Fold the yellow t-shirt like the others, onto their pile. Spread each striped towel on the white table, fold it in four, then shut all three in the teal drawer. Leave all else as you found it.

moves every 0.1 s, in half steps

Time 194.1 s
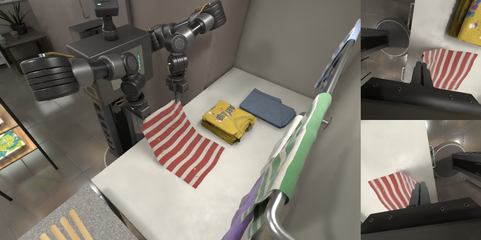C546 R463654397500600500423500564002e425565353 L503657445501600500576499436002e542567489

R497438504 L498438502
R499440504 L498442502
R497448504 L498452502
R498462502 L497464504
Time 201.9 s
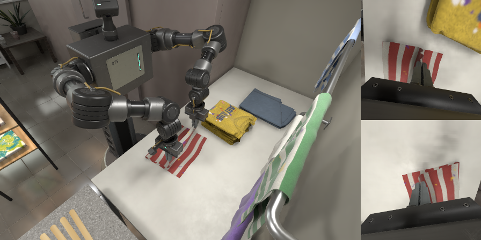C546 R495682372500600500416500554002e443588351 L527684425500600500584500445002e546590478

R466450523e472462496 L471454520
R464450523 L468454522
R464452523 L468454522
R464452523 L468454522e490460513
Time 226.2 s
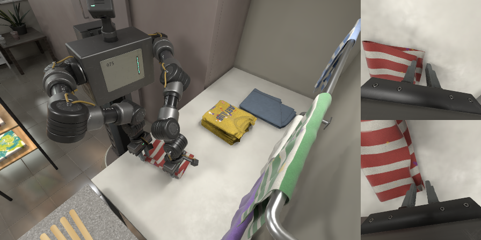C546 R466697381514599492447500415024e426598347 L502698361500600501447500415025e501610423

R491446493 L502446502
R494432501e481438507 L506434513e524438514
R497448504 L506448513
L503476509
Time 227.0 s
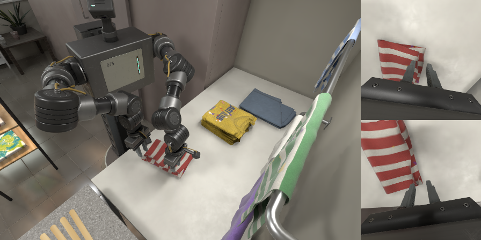C546 R465687381513599492447500415028e422588348 L503688363500600500447500415028e504600425

hold
hold
R500500500500506500503 L511492508500494498500
R502498500502512500508 L521482519498486498503
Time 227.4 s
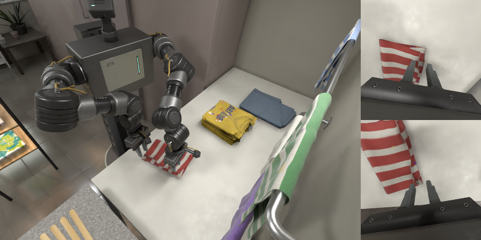C546 R465687381513599492445500417031e422588348 L504687364501600500449500414028e505600425

R504496503504520501500 L537466534495476495500
R506494503504526503506 L546456543491470495500
R506496503504530503500 L552452546491466495500
R506496503506530503505 L550454544491464495500
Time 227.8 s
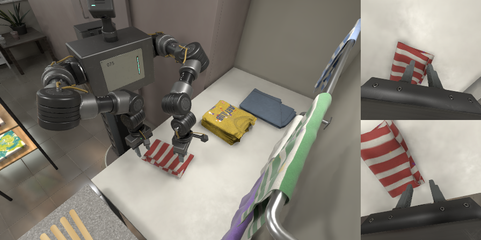C546 R466686382510599492431501427047e423588348 L513679372505600495468496405031e519592433

R506498501506530503500 L549458538493464495500
R506498501506530503505 L546460531493464495503
R508498501504530503500 L543464527488466496500
R510500501504530503505 L541466520484468496504
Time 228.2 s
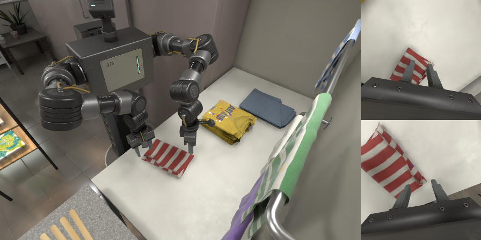C546 R468686382507600494418502443057e424588349 L522671378510599489490490401035e530587441

R512500500504532503500 L540466516480472497500
R512502498504532503505e509500505 L541468512476474496500
R515502496504532501500 L539470508474474498500
R517502494504532501505 L541472508474474498500e543486549
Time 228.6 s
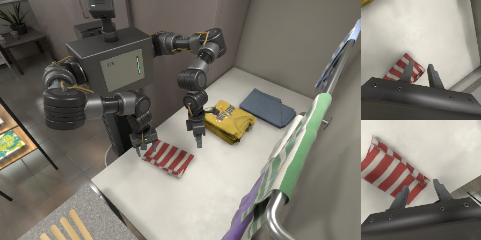C546 R470686381504600496408502462067e426588350 L530665380515596476508475404035e539584451

R521502495504532501500 L542472506474474498500
R521502493502532502505 L542474506474474498503
R521504493502532502500 L540474502474474498500
R521504493504532503505 L540474500474474498500
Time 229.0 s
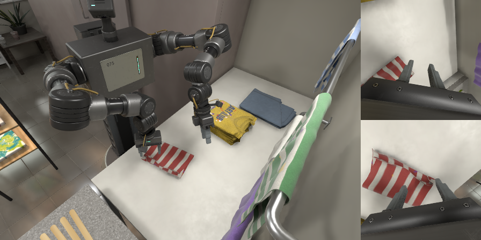C546 R474687380502600497401501483077e428590351 L538660381522590463524458412038e546582459

R521506493504532501500 L537474497474474498500
R521506493504532501505 L535474495474474498500
R519506493502532500500 L533472493474476498500
R519504493502532502504 L534472491474476498500
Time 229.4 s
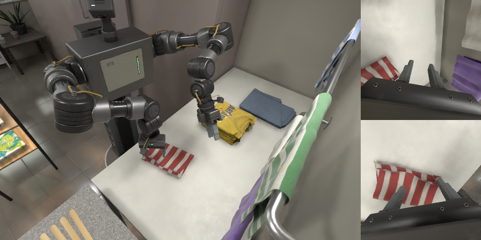C546 R478688379501600499400501505086e430593351 L545655380531582452537443427038e551583465

R519504495502530502500 L532470489472478496503
R517506494502528500503 L531470484473482492500
R515508494502526500500 L527468480472488486500
R513510494500522500503 L526466476470494481500e505498509
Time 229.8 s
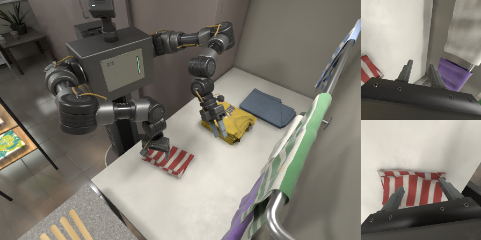C546 R482689378500600500403500524092e432595352 L551649377541570442540428443041e552583467

R515512496500522500500 L524464473469498479500
R515514496500520500503 L524462473469500479500
R515514496500520500500e508508503 L523464471471500479500
R513516496500520500503 L521464469471500477500
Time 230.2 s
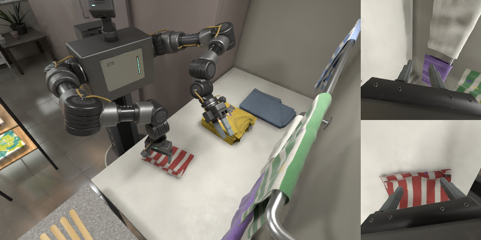C546 R485692377499600500407499537098e434598353 L555641371550550430529414459041e553584469

R511516496500522498500 L517464464469498477500
R511516496500520498500 L516462464469498479500
R509514495500516500500 L511468467474500482500
R506512499500512500500 L509476477482500487500
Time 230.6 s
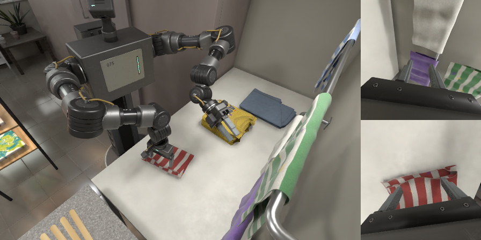C546 R487695376500600500412500548098e436600353 L558635365556530423517404476041e554587468

R504506501 L506488489489500492500
L501494496e496496497
L498498500
hold
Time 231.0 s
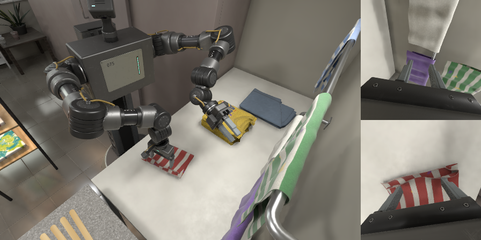C546 R487696376500600500413500550098e436601353 L559634364557526422515403479041e554587467

hold
R510500514
R518502527
R518512529
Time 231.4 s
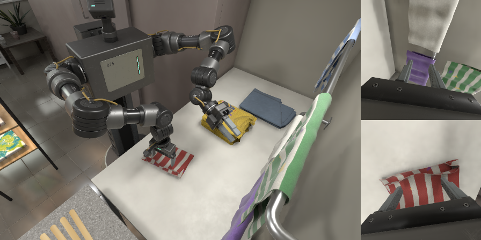C546 R489696379500600500413500550098e438602354 L559634364557526422515403479041e554587468

R509522518
R502524502500502500500
R495520491
R490514484
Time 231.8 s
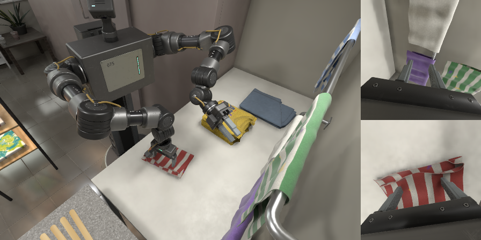C546 R489700379500600500414500550098e440605355 L559634364557526422515403479041e554587468

R487508482
R487506482
R488506484
R492508489
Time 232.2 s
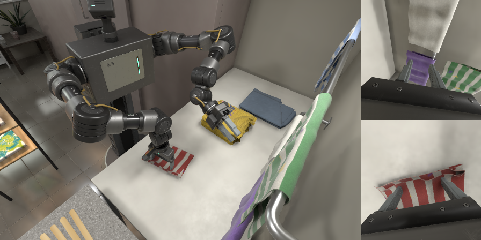C546 R487702376500600500414500550098e437606353 L559634364557526422515403479041e554587468

R495506491
R497504495
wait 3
R500502500
hold
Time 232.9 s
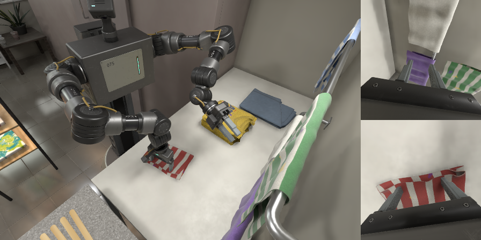C546 R487702375500600500414500550098e436606352 L559634364557526422515403479041e554587468

R493502495
R486502488e491492495
R479502479500502500500e483492489
R476502474500504500500
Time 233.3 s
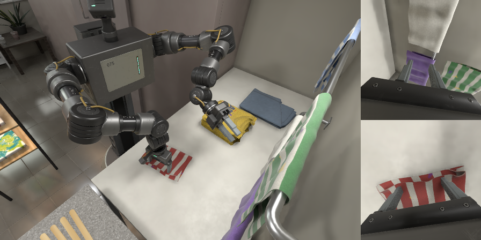C546 R484703373500600500414500551098e435605351 L559634364557526422515403479041e554587468

R474502474500504500500
R475502476500504500500
R482502483
hold
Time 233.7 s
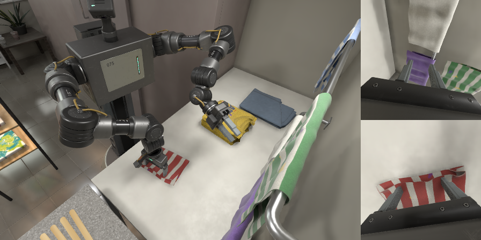C546 R480703369500600500415500553098e430605348 L559634364557526422515403479041e554587468

hold
hold
hold
R491502493500502500500
R482502483500504500500
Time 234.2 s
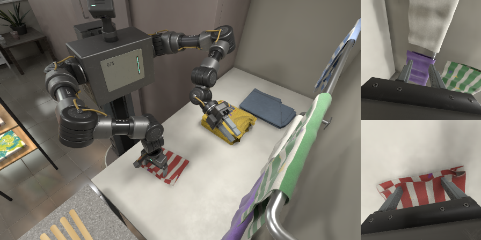C546 R480703369500600500415500553098e429605348 L559634364557526422515403479041e554587468

R470502471500504500500
R461502464500506500500
R454502459500506500500
R454502459500506500500
